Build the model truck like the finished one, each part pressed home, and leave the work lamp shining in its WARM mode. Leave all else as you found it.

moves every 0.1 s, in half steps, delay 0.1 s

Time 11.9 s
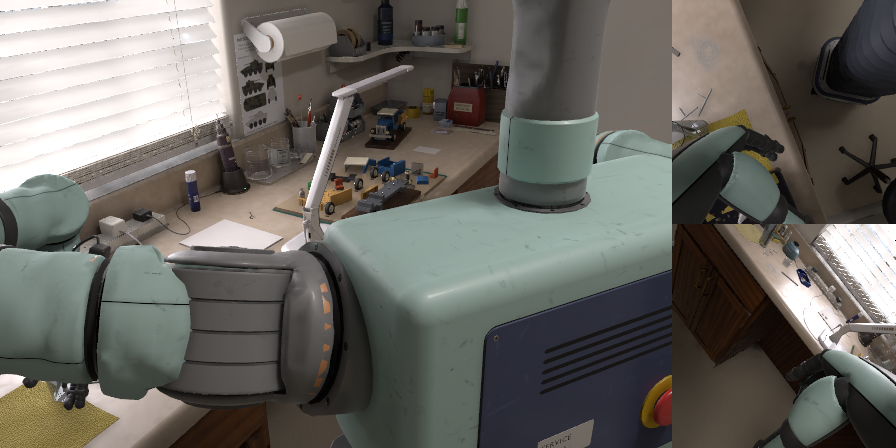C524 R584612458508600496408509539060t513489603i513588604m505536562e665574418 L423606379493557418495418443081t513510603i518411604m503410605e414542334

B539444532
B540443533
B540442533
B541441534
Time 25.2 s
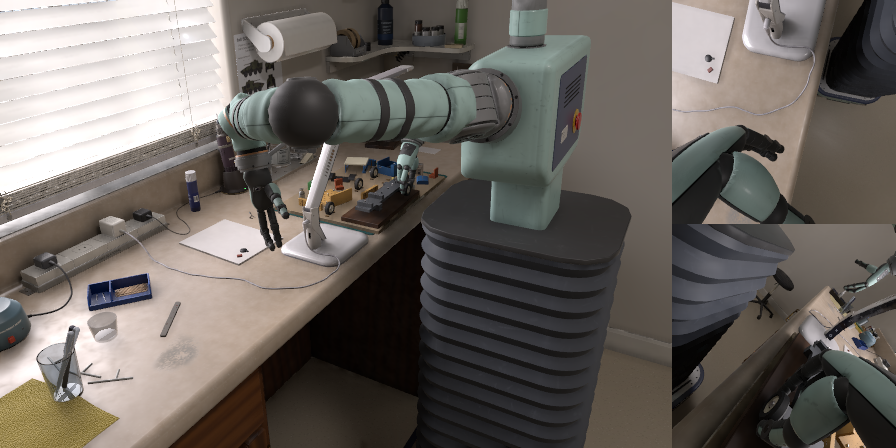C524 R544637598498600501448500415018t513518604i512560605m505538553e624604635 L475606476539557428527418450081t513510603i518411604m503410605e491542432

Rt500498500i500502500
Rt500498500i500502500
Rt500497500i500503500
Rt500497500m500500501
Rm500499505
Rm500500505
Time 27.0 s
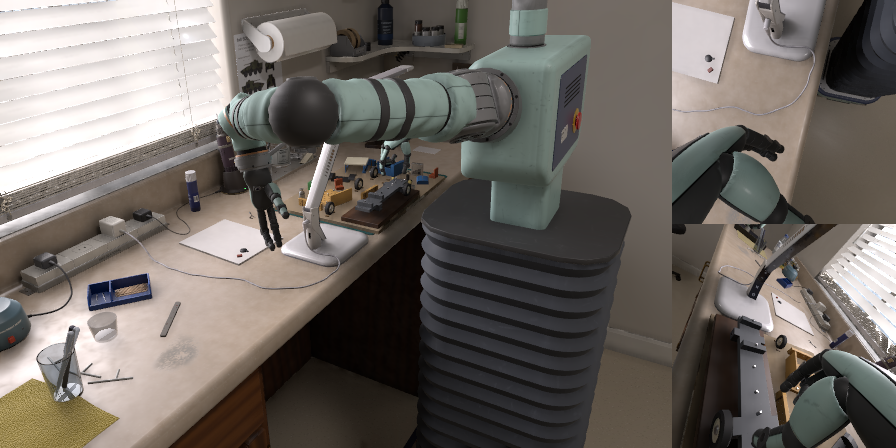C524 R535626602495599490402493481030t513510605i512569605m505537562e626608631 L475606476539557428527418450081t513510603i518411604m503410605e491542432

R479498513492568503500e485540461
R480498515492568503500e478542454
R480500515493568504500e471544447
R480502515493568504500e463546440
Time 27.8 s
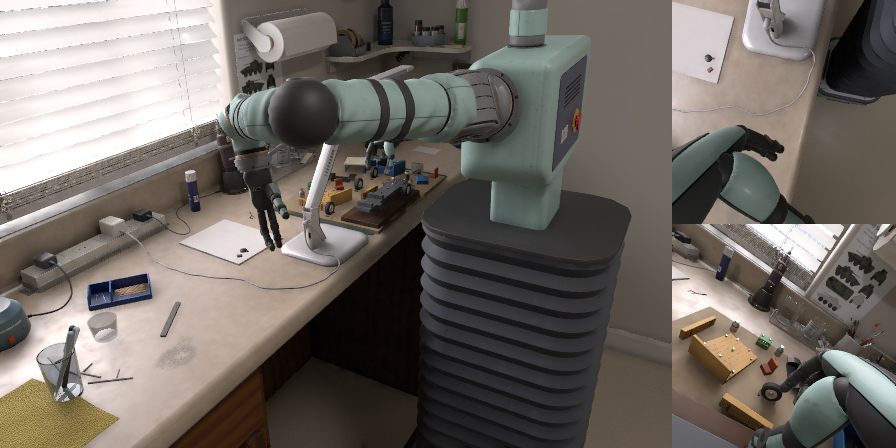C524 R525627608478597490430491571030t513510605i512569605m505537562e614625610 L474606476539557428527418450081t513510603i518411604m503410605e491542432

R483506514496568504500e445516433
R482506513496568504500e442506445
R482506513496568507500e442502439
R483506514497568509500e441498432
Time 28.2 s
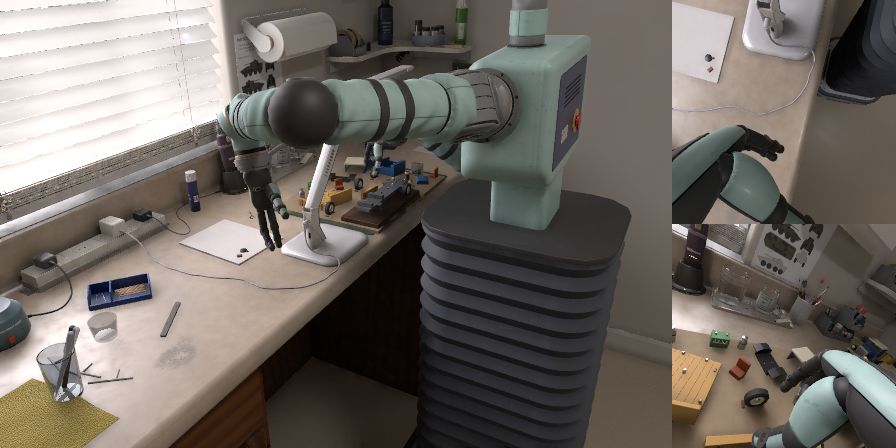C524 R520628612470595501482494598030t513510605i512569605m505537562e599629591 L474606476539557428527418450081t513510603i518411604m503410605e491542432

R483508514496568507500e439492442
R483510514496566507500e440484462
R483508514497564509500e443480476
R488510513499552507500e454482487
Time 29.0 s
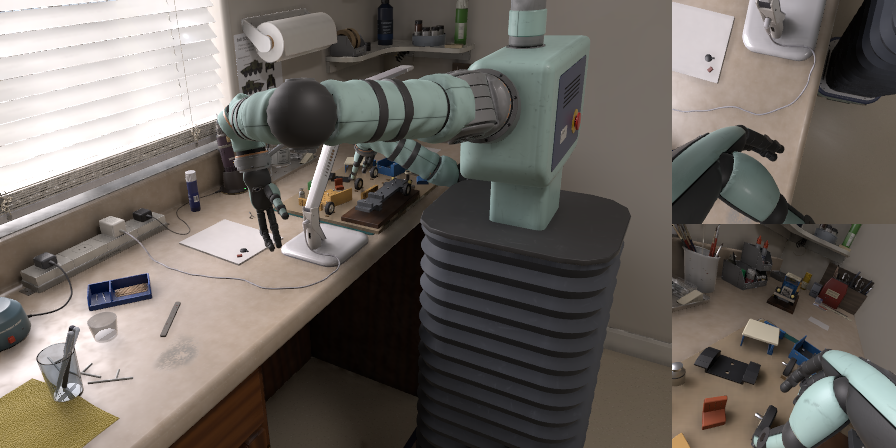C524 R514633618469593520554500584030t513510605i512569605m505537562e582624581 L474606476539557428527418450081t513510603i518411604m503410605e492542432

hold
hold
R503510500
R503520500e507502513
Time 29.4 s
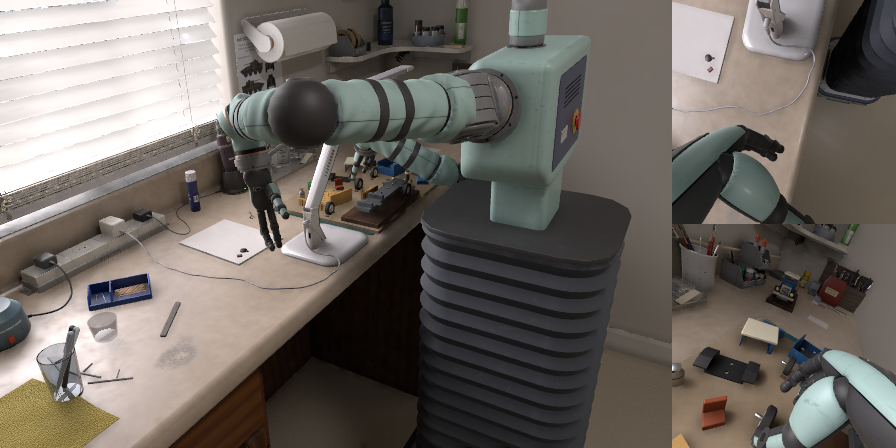C524 R514633618468593520554500584030t513510605i512569605m505537562e582624581 L474606476539557428527418450081t513510603i518411604m503410605e492542432

R504524501e509502517
R504524501500502500500e509502517
R503516500e505500515
R503508500t500504500i500497500e502500513
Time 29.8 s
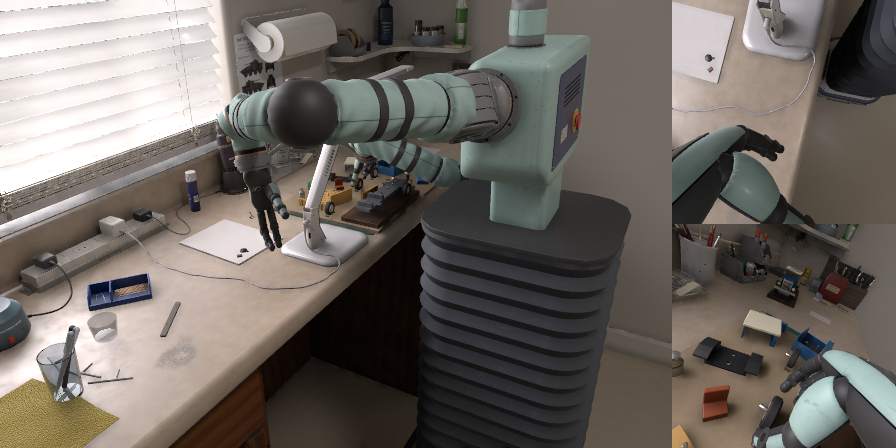C524 R514639618469593520554500584030t513510605i512569605m505537562e585625584 L474606476539557428527418450081t513510603i518411604m503410605e491542432

R503502500t500506500i500491500
Ri500495500
Rt500505500i500495500
Rt500504500i500495500
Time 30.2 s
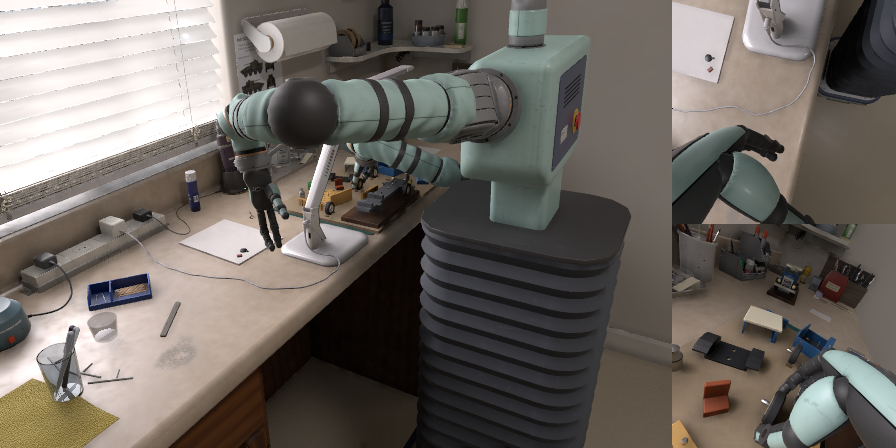C524 R514640618469593521554500584023t513515605i512563605m505537562e585625585 L474606476539557428527418450081t513510603i518411604m503410605e491542432

Rt500504500
Rt500502500i501498500
Rt500506499i501495499m500500498
Rt500510498i501491498m500500497
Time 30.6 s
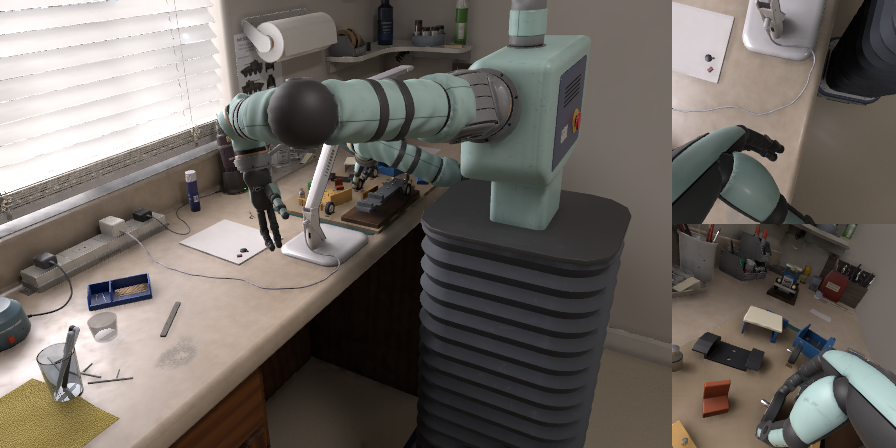C524 R514640618469593520554500584019t513517605i513561605m505537562e585625585 L474606476539557428527418450081t513510603i518411604m503410605e491542432

Rt501511498i501491498
R501496501500498500500t501512498i501489498m500500497
R501490501500494500500
R504482501500486500500m500500497
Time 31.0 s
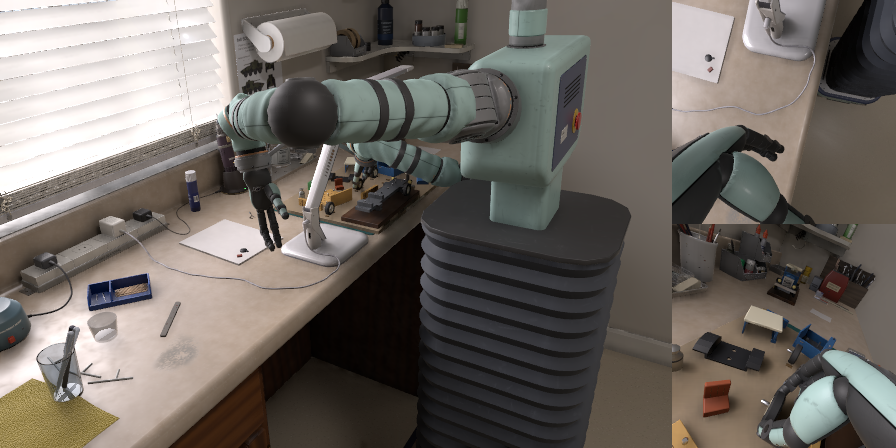C524 R514640618469593520553500585017t513519605i513560605m505537559e585625586 L474606476539557428527418450081t513510603i518411604m503410605e491542432

R507482501500466500500e527508529
R509486503500448500500e548508557
R509486503500436500500m500500498e558498587
R509486503500428500500e564484606
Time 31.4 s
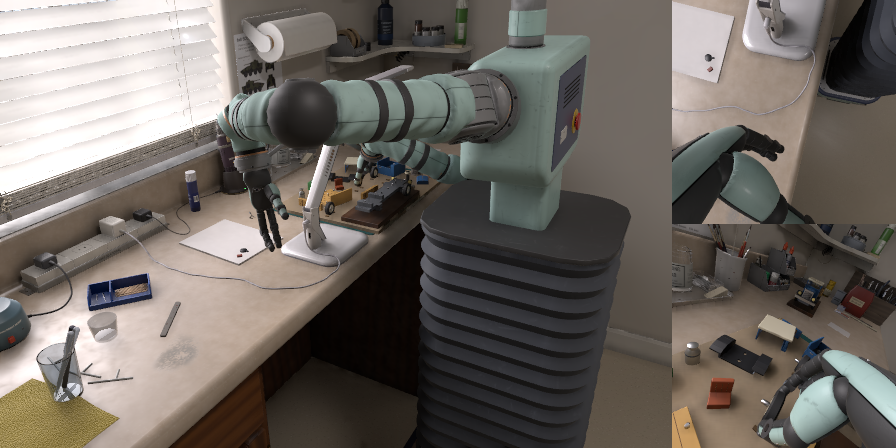C524 R514637617465593512532499595017t513519605i513560605m505537556e591626593 L474606476539557428527418450081t513510603i518411604m503410605e491542432

R510488501499426499500e565468615
R511488500497426500500m500500498e562452615
R510486498497426500500e560440608
R510486498499426499500e554432597
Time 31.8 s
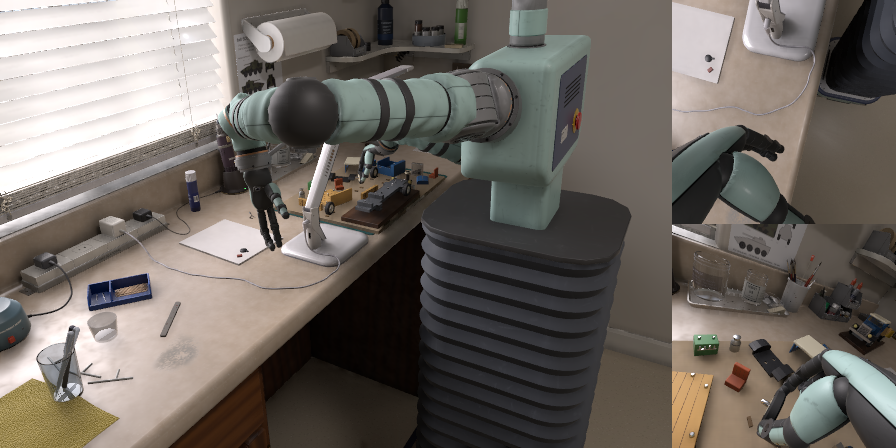C524 R516635617464593492477499597017t513519605i513560605m505537554e605620617 L474606476539557428527418450081t513510603i518411604m503410605e491542432

R508484500499426501500
R510486498499426501500
R508486497499426501500
R508488497497428500500
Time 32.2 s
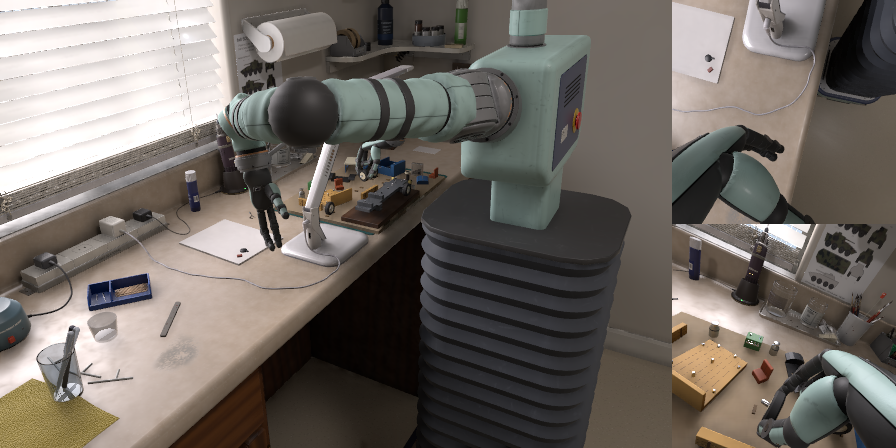C524 R518633616475593475428499570017t513519605i513560605m505537553e616605635 L474606476539557428527418450081t513510603i518411604m503410605e492542432

R510490496497428500500
R508490494499426501500
R507490493499426501500e482458524
R507492493499426501500e471476513
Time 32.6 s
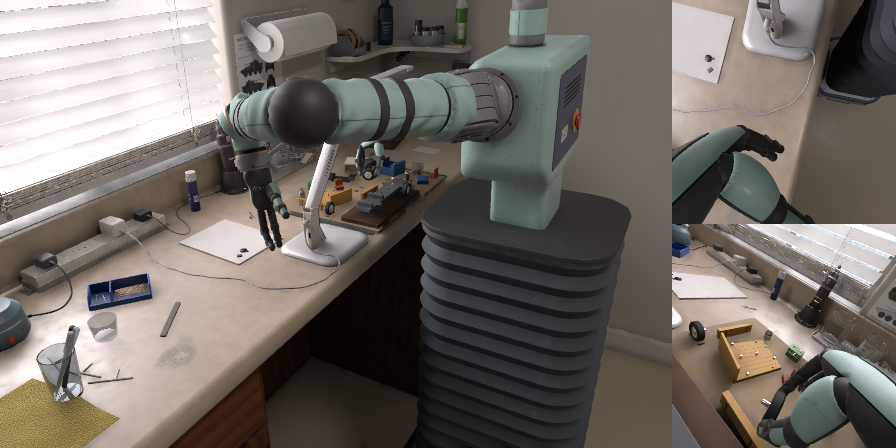C524 R521631614495593465401500514017t513519605i513560605m505537553e617589645 L475606476539557428527418450081t513510603i518411604m503410605e491542432

R508496491499428499500e462490505
R508498489499428499500
R508502489500426500500
R508506486500426500500
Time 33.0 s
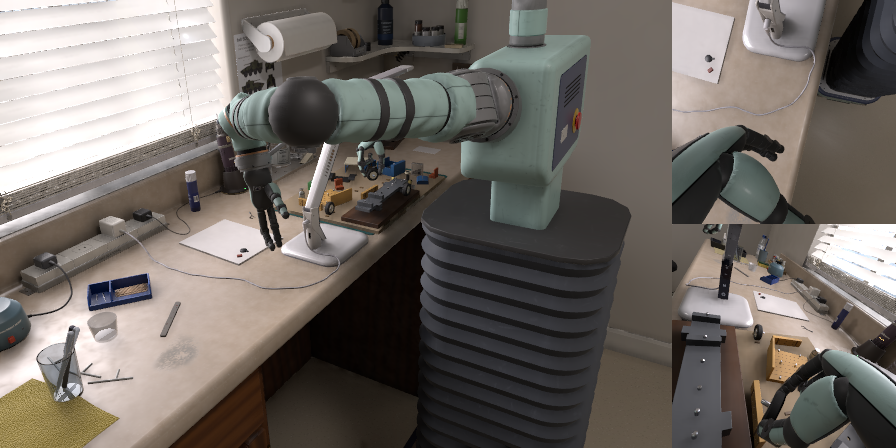C524 R523631612513593466406500466017t513519605i513560605m505537553e611588646 L475606477539557428527418450081t513510603i518411604m503410605e492542432

R508508486499430499500
R508512489499436499500
R505514491500454500500
R504512496503472500500
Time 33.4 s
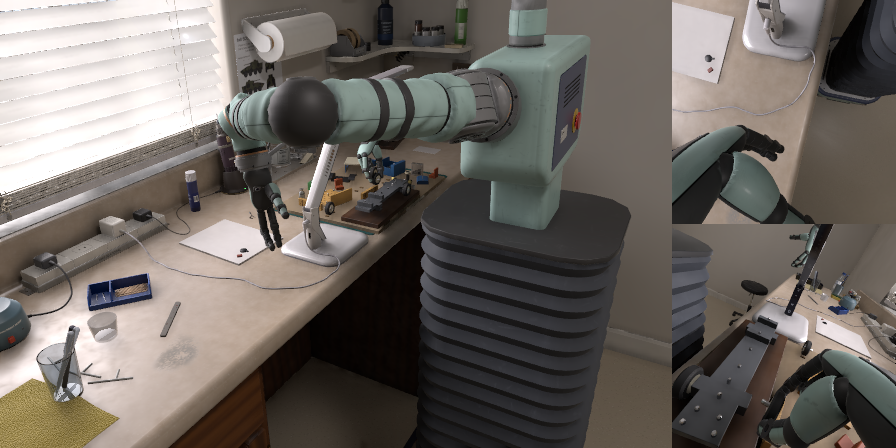C524 R525634610529593476437500422017t513519605i513560605m505537553e597589643 L474606476539557428527418450081t513510603i518411604m503410605e492542432

R504506498501486499500
hold
hold
R504502498
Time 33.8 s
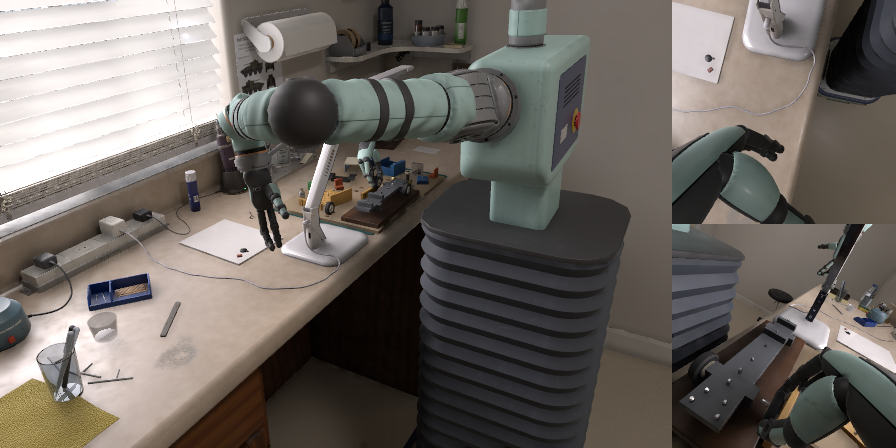C524 R525636609532593481448500415017t513519605i513560605m505537553e593589642 L475606476539557428527418450081t513510603i518411604m503410605e492542431

R507506496500502497500
R508502494
R508498494
R510498496
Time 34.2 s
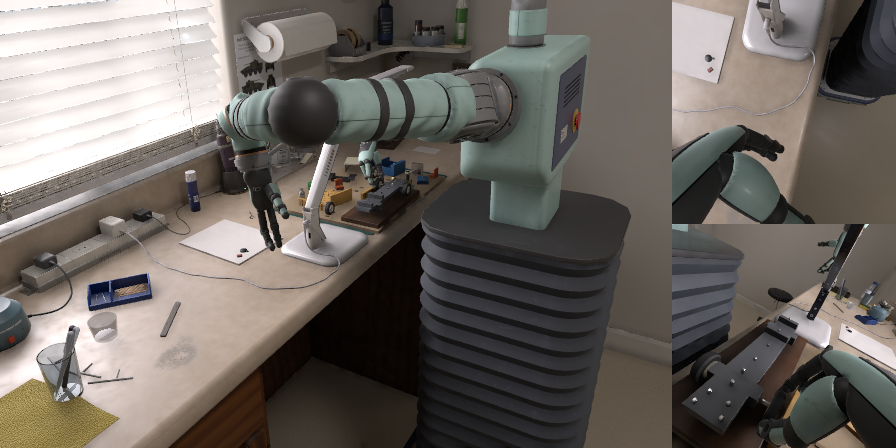C524 R526637608533592481447501415017t513519605i513560605m505537553e594590642 L474606476539557428527418450081t513510603i518411604m503410605e492542431

R510498496
R510498496
R508498497
hold
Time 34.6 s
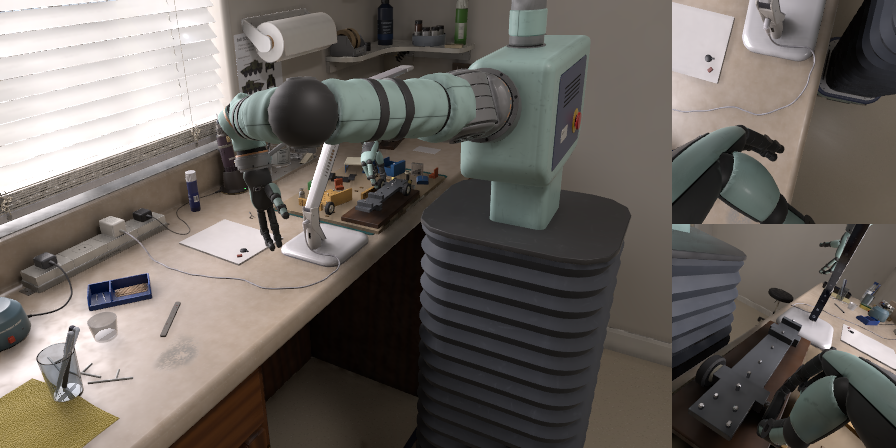C524 R528637607533592481447501415017t513519605i513560605m505537553e595590642 L475606476539557428527418450081t513510603i518411604m503410605e492542431

hold
Rt501508498i501491498m500501500
Rt500503500i500497500m500501500
Rt500499500i500501500m500499500
Rt500499500i500501500m500499500
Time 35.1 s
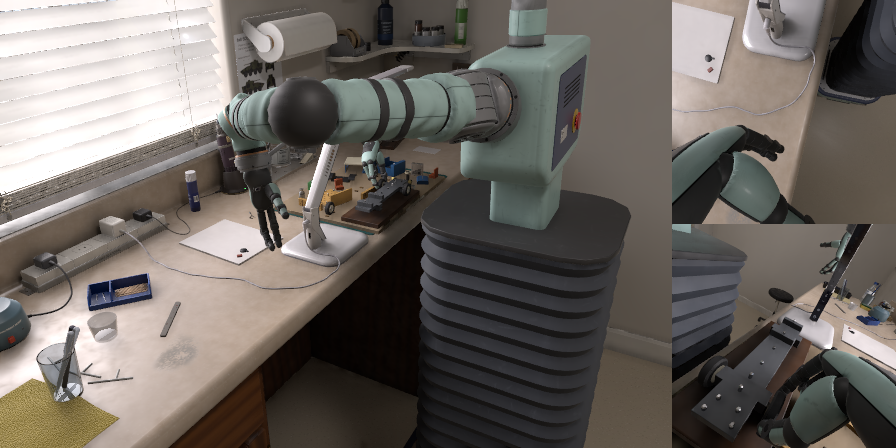C524 R528637607533592481447501415020t513518605i512561606m505537553e596590642 L474606476539557428527418450081t513510603i518411604m503410605e492542431

Rt500498500i500502500
Rt500498500i500502500
Rt500495500i500505500m500500501
Rt500496500i500503500m500500505
R504496499t500498500m500500507
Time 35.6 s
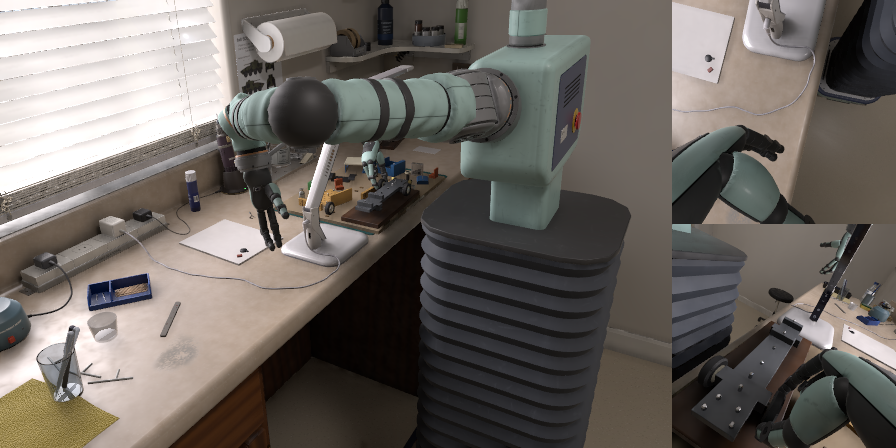C524 R528637607533592481447501415023t513515605i512564606m505537553e596590642 L474606476539557428527418450081t513510603i518411604m503410605e492542431

Rm500499506
R503494500m500500504
R503478500m500500503
R500460497501500501500t500498500i500502500
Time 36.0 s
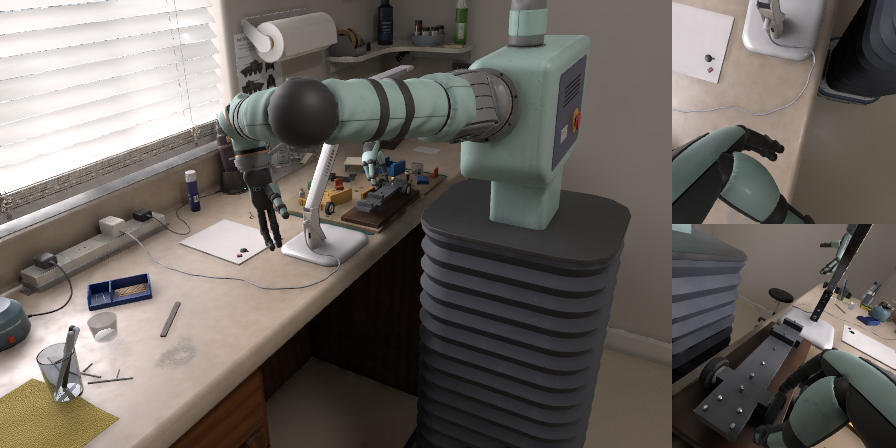C524 R528637607533592481447501415025t513513605i512566606m505536560e596590642 L474606476539557428527418450081t513510603i518411604m503410605e492542431

R484454485504494507500t500497500i500503500
R465460470509490517500
R445480447515488531500
R432498429519488546500
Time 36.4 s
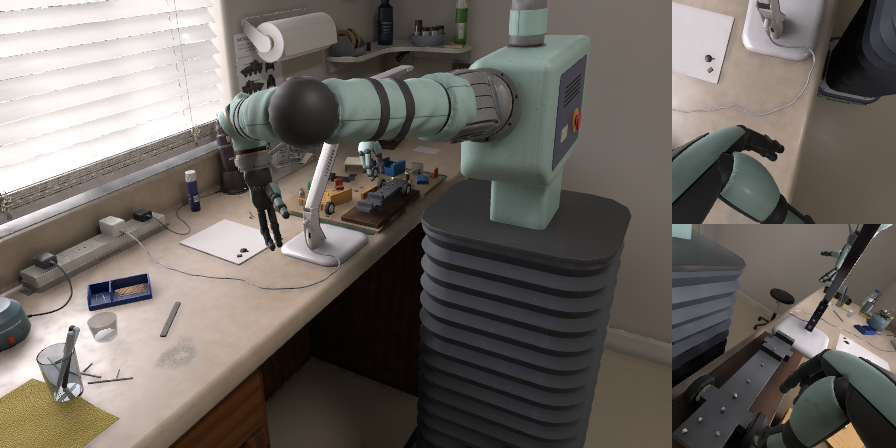C524 R522628603525596487451501413029t513511605i512568606m505536562e590587642 L475606477539557428527418450081t513510603i518411604m503410605e492542431

R428508422524496556500
R429512421527504559500e482560455
R429510426527510553500e476560447
R432506435525516546500
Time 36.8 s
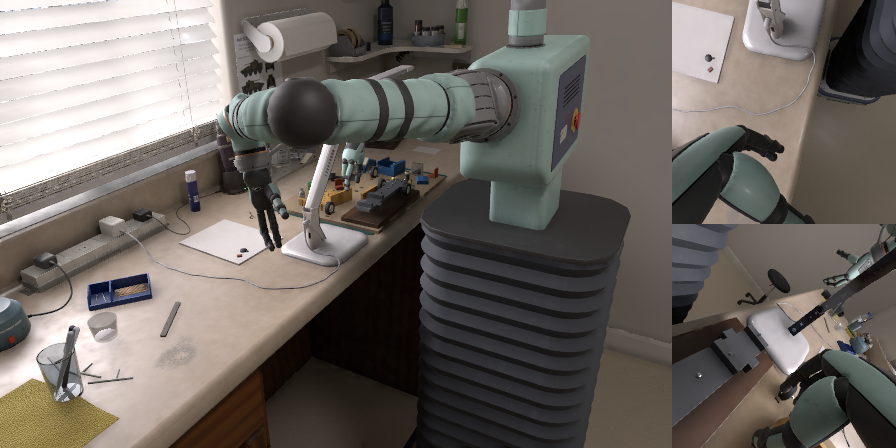C524 R507630588491600504454499411030t513510605i512568606m505536562e586595635 L474606476539557428527418450081t513510603i518411604m503410605e492542431

R451510453519514532500
R473514474512508517500
R490510490
hold
